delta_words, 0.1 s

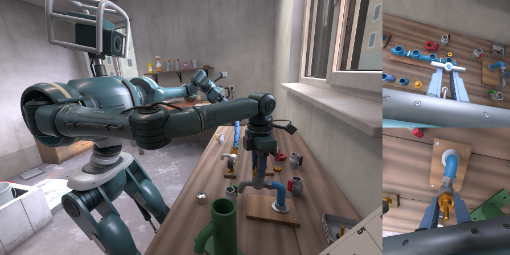R 183 299 486, -1 100 0, 10 0 -100, 27. L 174 159 789, 68 70 -21, -30 0 -95, 16. Base. Camera 1222, -2 28 96, 100 9 0

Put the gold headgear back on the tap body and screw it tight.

R right 1 near 1 tipnear 1 cw 27 close 27 L right 0 close 16 B500500500
